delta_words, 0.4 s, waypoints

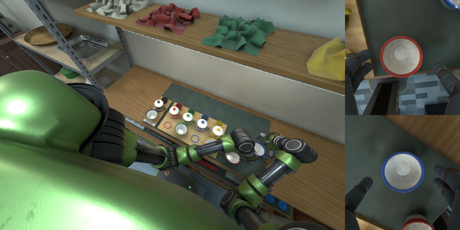R 534 687 189, 17 99 2, 12 0 -99, 98, tips 0 -58 145, 12 57 147, -12 57 146. L 368 687 143, 11 98 13, 75 0 -66, 98, tips 0 58 146, 12 -57 147, -12 -57 147. Base. Camera 1630, 0 86 51, 100 0 0

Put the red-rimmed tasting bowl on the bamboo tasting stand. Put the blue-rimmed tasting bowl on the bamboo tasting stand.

R down 14 away 1 close 6t500505500i500497501m500496500 L down 14 away 1 close 1t500498500i500501500m500501500 B500500500
